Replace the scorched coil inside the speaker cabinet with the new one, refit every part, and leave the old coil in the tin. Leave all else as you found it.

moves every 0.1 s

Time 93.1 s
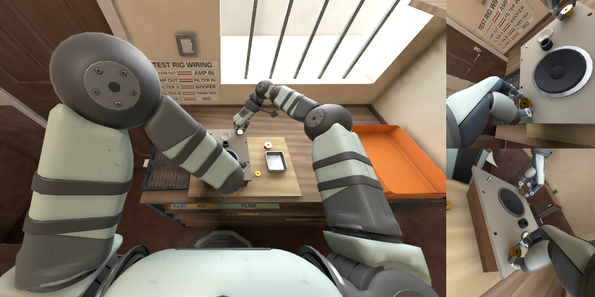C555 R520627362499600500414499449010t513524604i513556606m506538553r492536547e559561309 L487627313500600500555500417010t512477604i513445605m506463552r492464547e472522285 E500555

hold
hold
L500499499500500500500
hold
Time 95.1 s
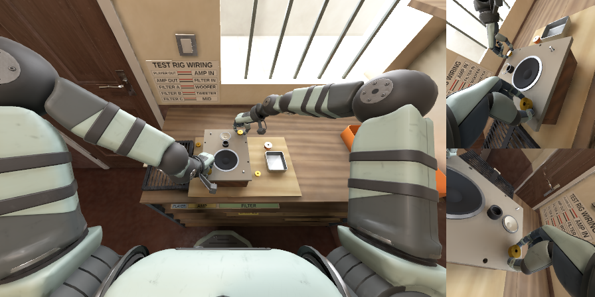C555 R520627362500600500414500551015t512521604i513560606m506538553r492536547e569537299 L487626313500600499454500411014t512479604i512442605m506463552r492464546e432525292 E500555

R499499498500537500500t501499500m500500505r500499504e496488494 L499500499500538500500t500501500m500501503r500501503e435533497
R499499499500539500500m500500505r500499504 L499500499500540500500m500501505r500501504
R500499499500544500500m499500505r500499505 L500500499500545500500m500500505r500501504
R500499499500549500500t500499500m499499504r500499504 L501500499500550500500m500500505r500501504
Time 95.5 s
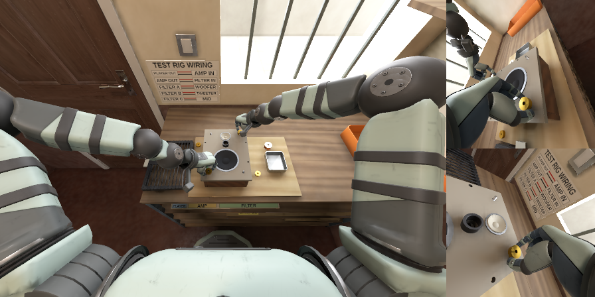C555 R520627362500600499457501590015t512521604i513560606m506537559r492534552e564532297 L488626313500600499412500452015t512480604i512441605m506464557r492465550e410537290 E500555

R500500499500550500500m500500502 L500499499500552500500r500501503
R500499500500551500500m500500502r500500502 L500499499500552499500r500500503e510506510
R500500499500551500500 L501499499500551499500m499500502r500500502
R500500499500551500500 L502499498500551499500r500500502
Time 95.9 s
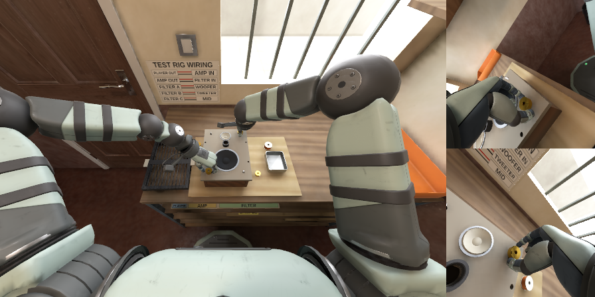C555 R521626362500600500530500595016t512520604i513560606m505537562r492534555e546533298 L488626314500600500403500525015t512480604i512441605m506464560r492466554e413539294 E500555

R501500499500551500500 L502499498500551500500m500500502
R501500498500544500500 L502499498500543500500
R501500497500525500500i500499499 L502498498500525500500
R501499498
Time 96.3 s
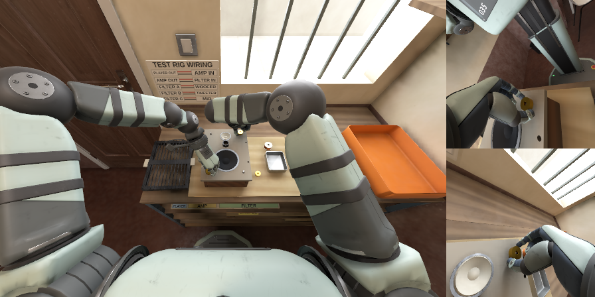C555 R520627361500600500578500563016t512520604i513560606m505537562r492534556e531542299 L488626313500600500433500574015t512480604i512441605m506464562r492466555e428536298 E500555

hold
hold
R501499499500500500500
R501500499 Lt501501500i500501500
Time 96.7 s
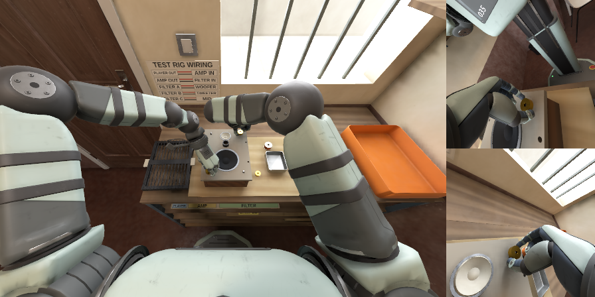C555 R520626362500600500578500562016t512520604i513559605m505537562r492534556e531542300 L488626313500600500434500575015t512480604i512441605m506464562r492466555e429535299 E500555

R501500499500499500500t500503500i499497500 L501500500500499500500i500505500
R501500499500497500500t500504500 L500500499500497500500
R501499499500496500500i500496500 L500500499500496500500i500505500
R501499498500496500500t500498500i500496500 L500500499500496500500t500497500i501503499
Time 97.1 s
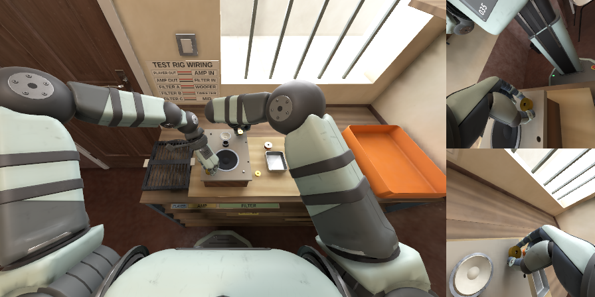C555 R520627362500600500576500565012t512522604i512557605m505537562r492534556e531541300 L488626313500600500431500572015t513481604i512444606m506464562r492466555e427536298 E500555

R501499499501495500500t500501500i500499500 L500500499500495500500t500492499i501508498m500500499r500500499
R501500499500492500500t501507499i501494499m500500499r500500499 L500500499500492501500t501488497i502512496m500500497r500500497
R500499499500483500500t501512497i502489497m500500497r500500497 L500500499500483501500t501488497i502514496e482506497
R500499499500472500500t501513497i502487496 L500500500500472500500t501487497i502515496m500500497
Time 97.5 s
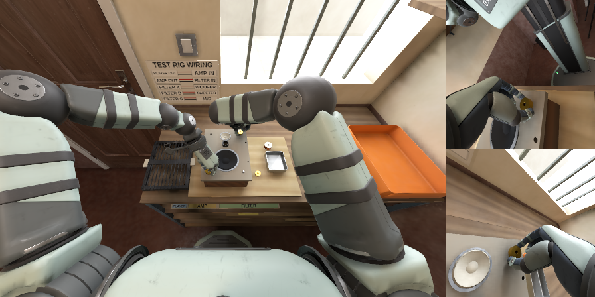C555 R520627362501600500566500576011t513522604i513555605m505537561r492534554e535538299 L488626313500600500421500562010t513478604i513445605m506464560r492466553e423537297 E500555

R500499499500462501500t501514496i502486495m500500497 L500500499500462500500t501488497m500500497r500500498
R501499499500454501500i502486496m500500497r500500498 L500500499501454501500t502488497r500500498
R501499499501451500500i502487496r500500498 L499500499501450501500m500500497r500500498
R501498499501450500500m500500497r500500498 L499500499500449501500e481502489
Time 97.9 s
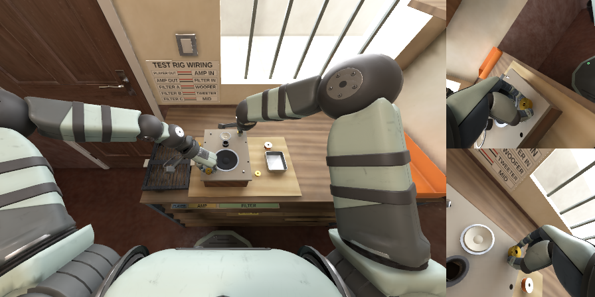C555 R520627362500600500508500600010t513523604i513555605m505537557r492534552e551531298 L488626313500600500400500503010t512477604i513445606m506464556r492466550e410539292 E500555

R501499499500449500500 L499500499500449501500m500500497r500500498
R501499499500449500500t499513497i502486496m500500498r500500498e541510502 L499500499501449501500
R501498499500453500500m500500498 L499500499501453501500
R501499499500458500500 L499500499501458500500m500499499r500499499
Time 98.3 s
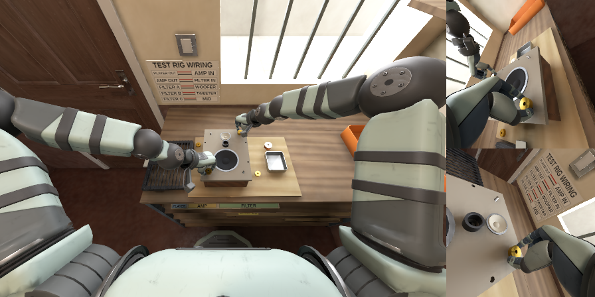C555 R520627362500600500440500580010t513524604i512555605m505537554r492534549e567533298 L488626313500600500423500436010t512477604i512445606m506464554r492466549e413535291 E500555

R501499499500461500500m500501498r500501498 L499499499501461500500
R501499499500463500500 L500499498501463501500
R501499499500464500500 L500499498500464501500t501490498i502513496r500499499
R501499498500462500500 L500499498500462500500
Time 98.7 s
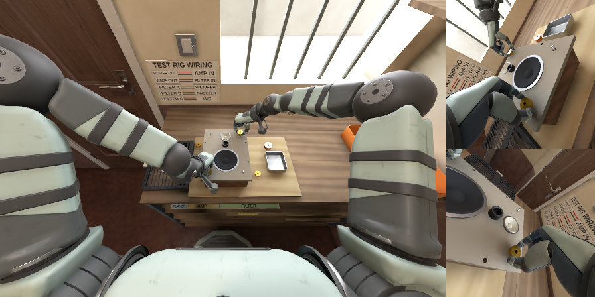C555 R520627362500600500407500536010t513524604i512556605m505538553r492535548e569539301 L487626313499600500468500405011t513477604i513446606m506463553r492465548e441523292 E500555

R500499498500458499500r500501499 L500499498500458499500t502492498i502511496
R500499498500455499500 L501498498500454500500t502490498i502512496r499499499e561499488
R500500498500452499500 L501499498500451500500t502489497i502513496
R500500498500455499500 L500499498501454500500t502488497i502514496
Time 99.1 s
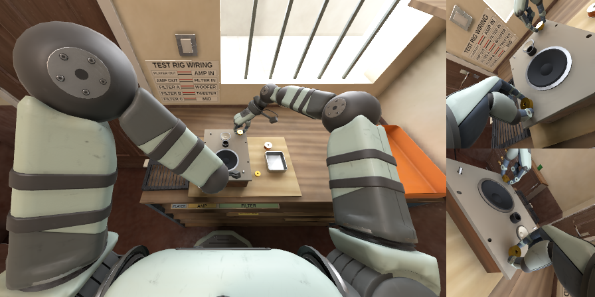C555 R520627362500600500404500471010t513524604i512556605m505538553r492536547e563554307 L487627314499600500533500406011t512478604i513446605m506463553r491464547e467521287 E500555

R501500498500473500500 L501499497501472499500
L501499498500489499500i502514495
R500499497
hold
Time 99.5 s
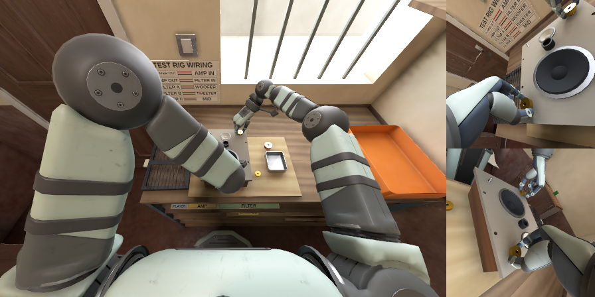C555 R520627362499600500414500449010t512525604i512556606m505538553r492536547e559562309 L487627314500600500556500417010t512477604i513446605m506463553r491464546e472522286 E500555

L501499498
Rt500508498i502489497 L501499498500501500500t502492498i502510497
R500499497500501499500t500502499i500497499 L501499498500502500500t500498499i500503499
R500500497500507500500t500499500i500501500 L501499498500507500500t500501500i500499500
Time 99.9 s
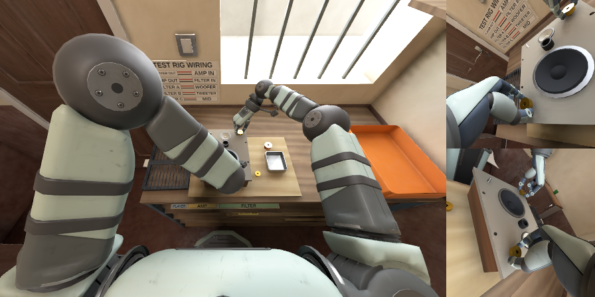C555 R520627362500600500413500451011t512523604i512557605m505538553r492536547e559562309 L487627313499600500554500416012t512478604i512444605m506463553r491464546e472522286 E500555

R500500498500523500500 L501499499500524499500
R500499498500539500500t501500500i500501500 L500499499499539500500t500501500
R500498498500546500500t500499500i500501500e522459485 L499499498499545500500t500501500i500500499e454497512
R499498499500546500500t500497500i500502500 L498500498500546499500t500502500i500499500
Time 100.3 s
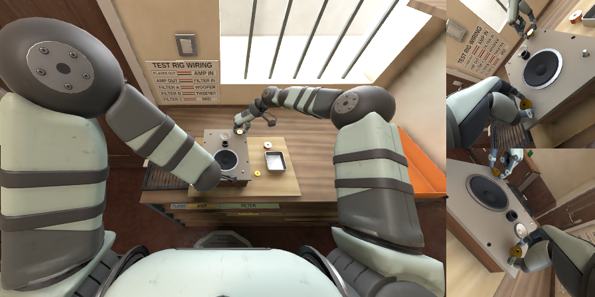C555 R520627362500600499400500505014t512523604i512560606m505538553r492536547e566547305 L487626314500600499501499400014t512479604i512442605m506463553r491464546e460520288 E500555

R499499500501542500500 L498501499500543499500i500499500
R499499500501539500500 L498500500500539500500t500501500
R499499499500538500500m500500501r500499501 L498500500500538500500i500499500m500500501r500501501e420527506
R499498499500538501500i500499500m500499504r500499503 L499500498500538500500m500501505r500501504
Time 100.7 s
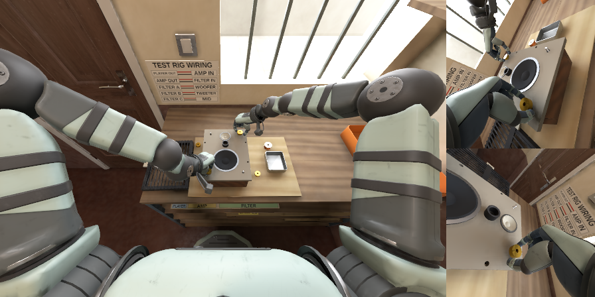C555 R520627361500600499419501559016t512520604i512561606m505538553r492535547e570537299 L487626313500600499446499416015t512480604i512441605m506463554r491464547e430526293 E500555

R499498499501537501500m500500505r500498505 L499500498500538500500m500501506
R499499499500540500500t501499500m500500505r500499506 L500500499500542500500m500501506r501501504
R499499499500545500500m500500505r500499505 L500500499500547500500m499500505r501501504
R500499500500549500500 L500499499500551499500m499499503r500501504e482519499
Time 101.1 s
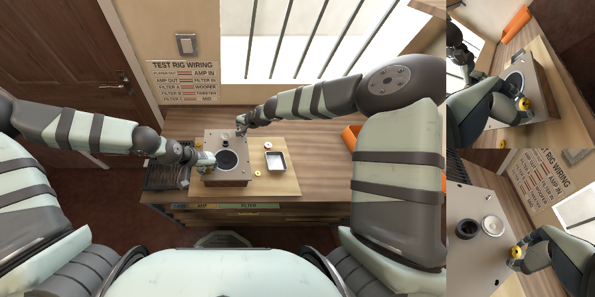C555 R520627362500600500470500595016t513520604i512560606m505537560r492533554e564532298 L488626313500600499407499464015t512480604i512441605m505464561r492466553e410537290 E500555

R500500499500550500500m500499503r500500502 L500499499500551499500m500500502r500501504
R500500499500551500500m500500502 L500499499500551500500m500500501
R501500499500552500500 L501499499500551500500r500500501
R501500499500551500500 L502499499500551499500
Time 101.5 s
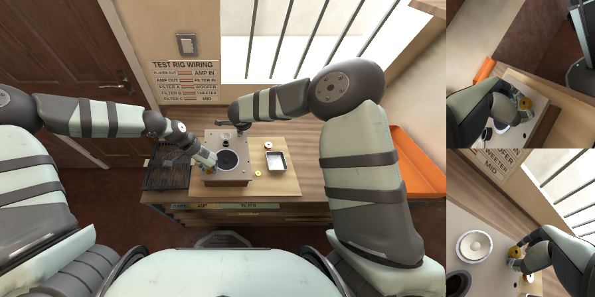C555 R521626362500600500542500591016t513519604i512560606m505537562r492534555e545533299 L488626314500600500407500537015t512480604i512440605m505464562r492466555e414539294 E500555

R501500499500551500500 L502499498500552499500
R501500499500540500500 L501499498500540500500
R501500498500520500500 L502499498500519500500
hold
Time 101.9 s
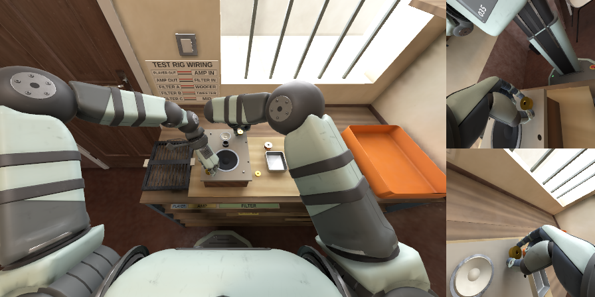C555 R520627361500600500578500563017t513519604i512560606m505537562r492534555e531542299 L488626313500600500433500575015t512480604i512440605m505464562r492466555e428536298 E500555

R501498497500501500500
L500499498
hold
R501500500
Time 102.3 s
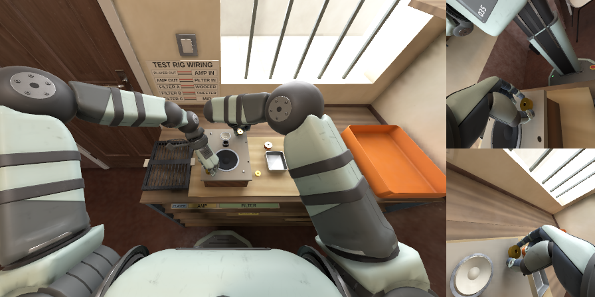C555 R520626362500600500578500562017t513519604i512560606m505537562r492534555e531542300 L488626313500600500433500574015t512480604i512440605m505464562r492466555e428536299 E500555

R501500500500499500500t500501500i501496499 Lt500499500i500502500
R501500499500498500500t500505500i501493499 L501499499500499500500t500496500i500505500
R502500499500497500500i500494500 L500499499500498500500i500505500
R501499499500496500500t500504500i500501500 L500500499500497501500t500496500i500506500
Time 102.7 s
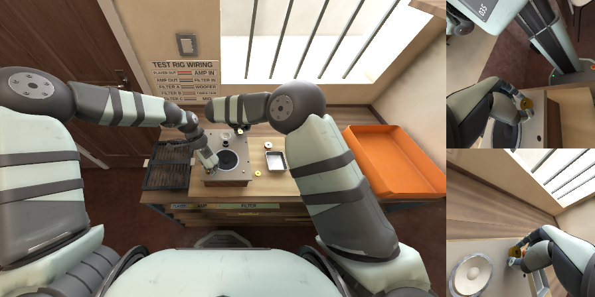C555 R520627362500600500576500565013t513521605i513556606m505537562r492534555e531542300 L488626313500600500432500573012t512478604i512443606m505464562r492466555e428536298 E500555

R501499499500496500500t500504499i500497499 L500500499500496501500t501498500i501504499
R501500499500494500500t500509497i501491497m500500498r500500498 L501500499500494500500t502493498i502509497m500499498r500500498e492506501
R501500499500491500500t501513496i502486496m500500497 L501500499500490500500t502488496i502514495m500500497
R501499499501481500500r500500497 L500500499500480500500t502487496r500500497
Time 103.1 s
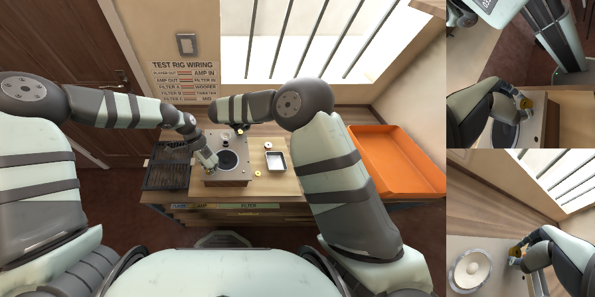C555 R520627362501600500568500573011t513523604i513555605m506537560r492534553e533540300 L488626313500600500423500564010t512477604i513445605m505464560r492466554e424537298 E500555

R501499499501470501500t501513496m500500497 L500500499500470500500i502513496m500500497
R501499499500460501500r500500498 L500500499501460501500t502487497r500500498
R501499499500453500500m500500497r500500498e546485498 L500500499501453501500m500500497r500500498
R501498499500450500500t500513497r500500498 L500500499500449501500r500500498
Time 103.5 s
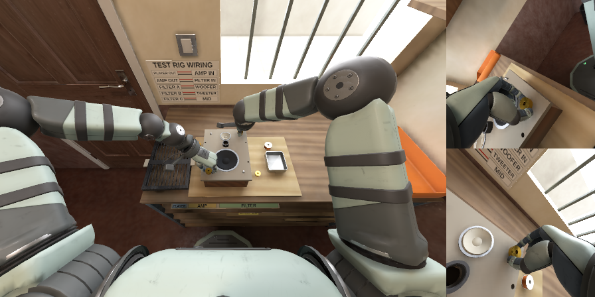C555 R520627362500600500513500599010t514523604i513555605m506537557r492534551e548532299 L488626314500600500400500508010t512477604i514445605m505463557r492466551e412539293 E500555

R501499499500449500500 L500500499500449500500
R501499499501449500500t499513497i502487496m500500498r500500498 L499500499501449501500i501514496m500500498r500499498e497496496
R501499499501450500500 L499500499501450501500
R501499499500454500500 L500500499501455500500
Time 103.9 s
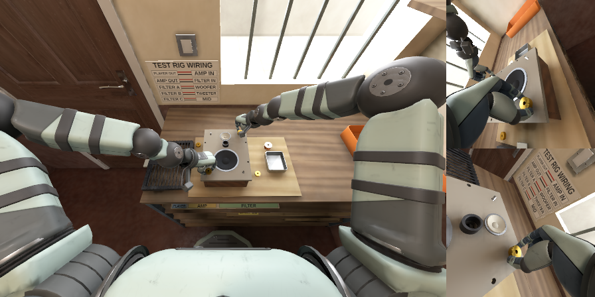C555 R520627362500600500444500583010t514524604i513555605m506537555r492534549e565532298 L487626314500600500421500439009t512476604i512444605m505464555r492465549e410537291 E500555

R501499499500459500500m500501498r500501499 L500500499501459500500t502488497m500499498r500499498
R501499499500461500500 L500499499500461500500
R501500499500462500500 L500499499500462500500
R501500499500462500500 L501499499500462500500
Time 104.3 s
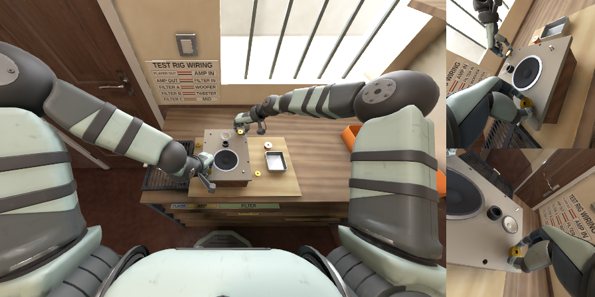C555 R520627362500600500408499539011t513524604i513555605m506538553r492535548e570538300 L487627314500600500465500406010t514477604i513445605m505463553r491464547e434525293 E500555

R501500499500460499500r500501499 L501499499500459500500
R501499499500457499500 L501499499501456500500
R500500498500454499500 L501499499501453500500
R500500498500453499500 L501499499501452500500e543507493
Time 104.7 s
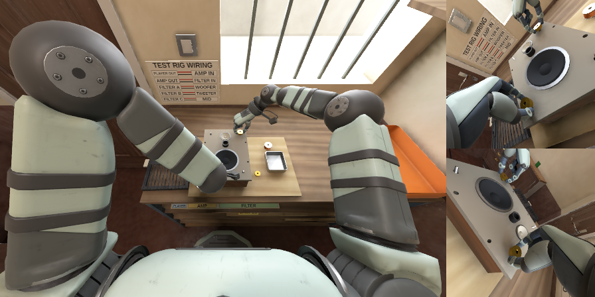C555 R520627362500600500403500476010t512524604i513556605m506538553r492536547e565550306 L487627314499600500529500404010t513477604i513445605m505463553r491464547e464520287 E500555

R500500498500460499500 L500499499501459499500
R500499498500477500500 L500499498500476499500
R500497498 L500498498
R500496498 L500497498
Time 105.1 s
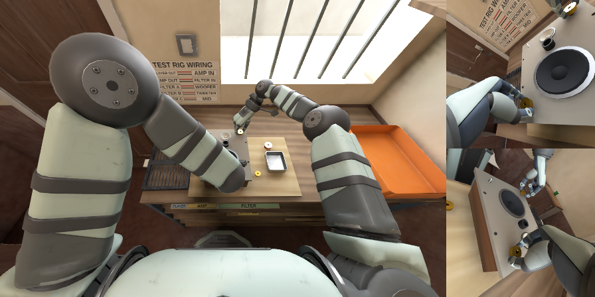C555 R520626362499600500414500448010t512524604i513556605m506538553r492536547e559562309 L487626313500600500556500417010t513477604i513445605m505463553r491464547e471522286 E500555

L501497499
R500498498
L500499499
hold
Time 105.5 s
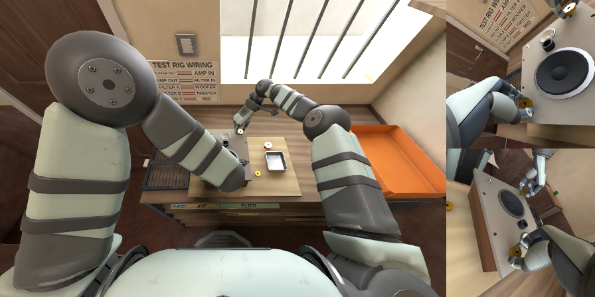C555 R520626362499600500414500449010t512524604i513556605m506538553r492536547e559562309 L487625314500600500556500417010t513477604i513445605m505463553r491464547e471522286 E500555

hold
hold
hold
Lt500487496r500499500
L499500499
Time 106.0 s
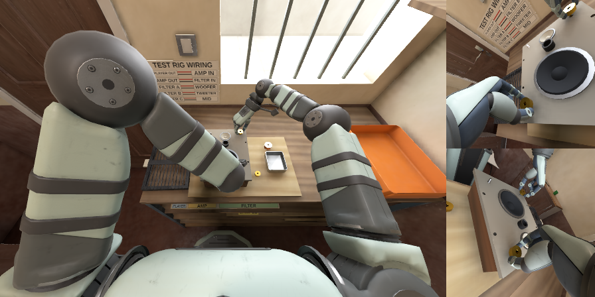C555 R520626362500600500414500449010t512524604i513556605m506538553r492536547e559562309 L487625314500600500556500417010t513477604i513445605m505463553r491464547e470522286 E500555

hold
hold
R500494498 L499494498
R501488498500501499500 L499488499500501500500
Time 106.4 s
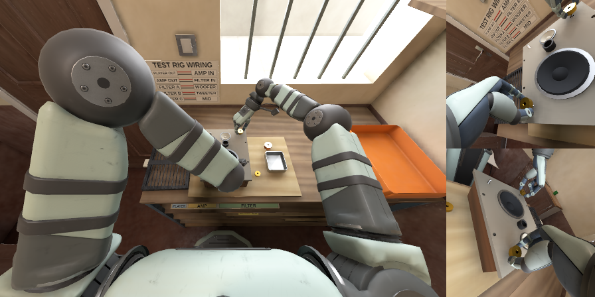C555 R520624362500600500414500449010t512524604i513556605m506538553r492536547e559561309 L487624313500600500555500417010t512477604i513445605m505463553r491463547e470521286 E500555

R504485498500506499500 L495486501500505500500
R508486499500513500500 L490487503500511500500
R511491500500525501500 L482491508500524500500
R512495500500536501500 L475497512500535500500
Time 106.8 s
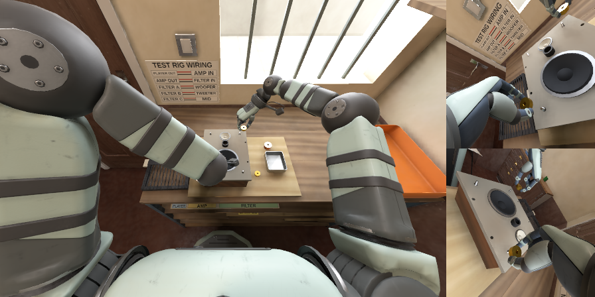C555 R524620362500600500403500474010t512524604i513556605m506538553r492536547e564552307 L481620317499600499532500405010t512477604i513445605m505463553r491463547e460517284 E500555

R513498500500540500500 L472501512500538500500
R512499500500537500500t502512497r499501500e521473484 L473503510500535500500e416515509
R514499500500537500500 L476509509500531500500e417526507
R517499501500540500500 L481520507500524500500
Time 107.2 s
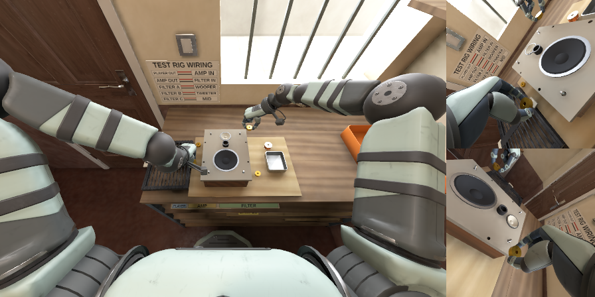C555 R531620363500600500405500531011t513524604i513556605m506538553r491536547e574539299 L472623321500600500485500401010t512477604i513445605m505463553r491463547e428522288 E500555

R519500501500543500500 L488529505500516500500
R519502501500544500500 L495535501500508501500
R517508501500540500500 L499539499
R514516501501531500500 L500540499
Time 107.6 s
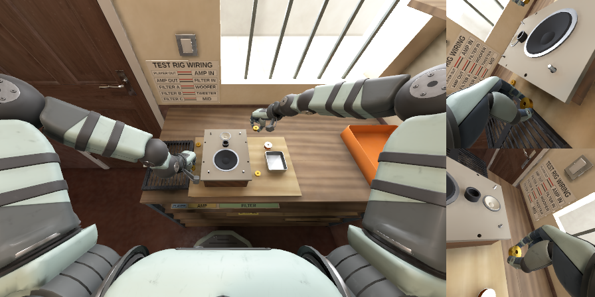C555 R538623364500600499439500580011t513524604i513555605m506538553r491537547e577532294 L470638323499600500474499403010t512477604i513445605m505463553r491463547e418535295 E500555

R509526500501520500500 L500537499
R503535500500509500500 L499531498
R500540499 L500524498e496524509
R500541499 L500515499
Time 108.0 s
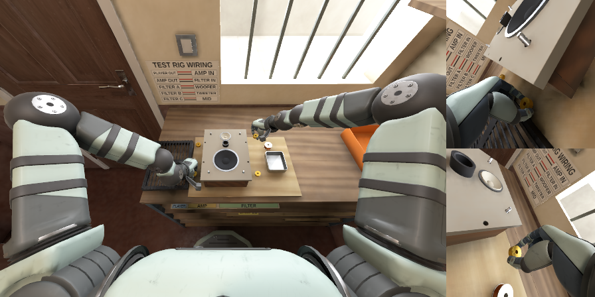C555 R539638364500600499450500587011t513524604i513555605m506538553r491537547e577538298 L470651322500600499475499403010t512477604i513445605m505463553r491463547e419548301 E500555

R500538498 L500507499
R500532498
R500525499
R500516499
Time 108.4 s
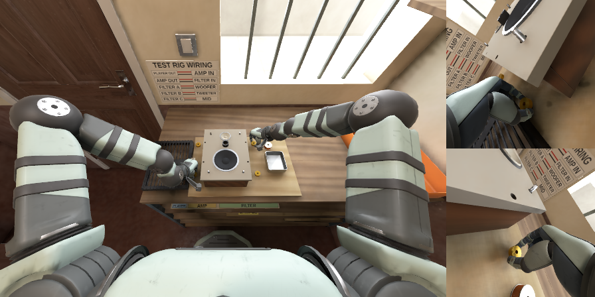C555 R539651364500600499450500586011t513524604i513555605m506538553r491537547e575548303 L470651323500600500474500403010t512477604i513446605m505463553r491463547e419549302 E500555

R500507499
R500502499 L500501498
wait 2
R500501499t500507498i501493498 Lt501492498i501507498
Rt500501500i500499500 Lt500499500i500501500
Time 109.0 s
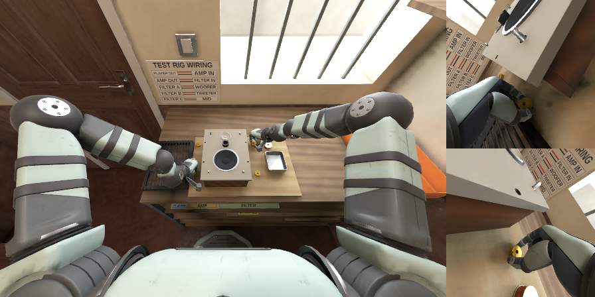C555 R539652364500600500450500586011t513523604i513555605m506538553r491537547e575550304 L470651323500600500475500403010t512477604i513445605m505463553r491463547e419550302 E500555

R500500498t500499500i500501500 L500500499t500501500i500499500
R500499498 L500499499
Rt500499500i500501500 Lt500501500i500499500
R500496499i500501500 L500496499i500499500
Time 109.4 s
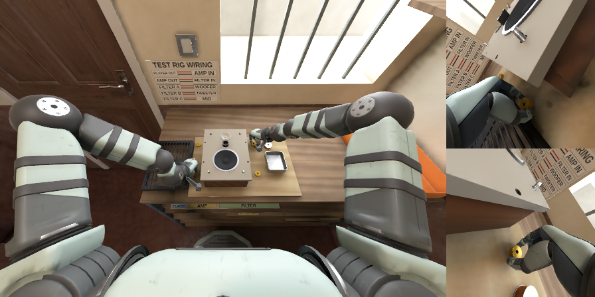C555 R539652364500600500450500586014t513521605i513557605m506538553r491537547e575550303 L470651323500600500475500403013t512479604i513444605m505463553r491463547e419549301 E500555

R500485499t500496500i500504500 L500488499t500504500i500495500
R500472499t500492500i500508500m500499504r500499503 L501478499t501508500i500491500m500501504r500502503
R500460499t500489500i500511500m500500505r501498505e505475488 L501471498t501510500i500489500m500501506r500502505
R500454497500501500500t500488500i500512500m500500505r501498506e506472485 L501468498t501511500i500489500m500501506r500502506
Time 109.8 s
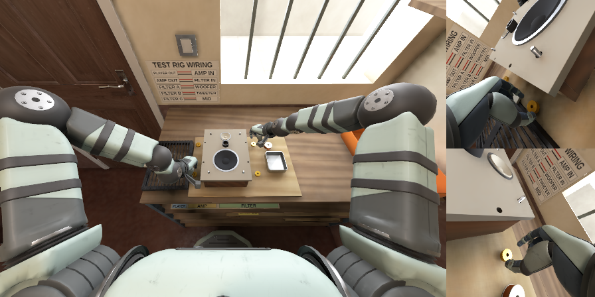C555 R539642363500600500450500586024t513514605i513565605m506537556r491535550e576542300 L470644322500600500474500403024t512486604i512436605m505464556r492465550e419542298 E500555

R498452492500503502500t500488500i500512500m500500505r500499505 L501465499t500511500i500489500m500500505r500501505
R497457483499507505500t500488500i500511500 L501464501500499498500t500511500i500489500m500500504
R495472469498516510500t500489500i500511500m500499503r500500502 L503468509500494492500t500512500i500489500r500500502
R493487456497524515500t500492500 L505476515500488486500i500492500
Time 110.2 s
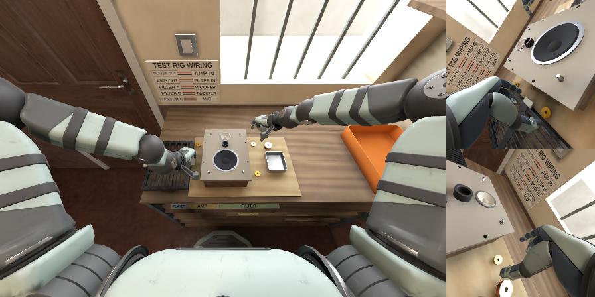C555 R538625357492600499461498592047t513500605i513581605m506537561r491534555e581530291 L470630324505600500478501402045t512500605i512421605m505464562r492466555e415532291 E500555

R492496451497526517500i500503500 L505484518500486483500
R492498453498524516500 L505489518500487484500
R493499462498520513500 L505494516500488485500
R495499472498515510500 L505497513500489487500
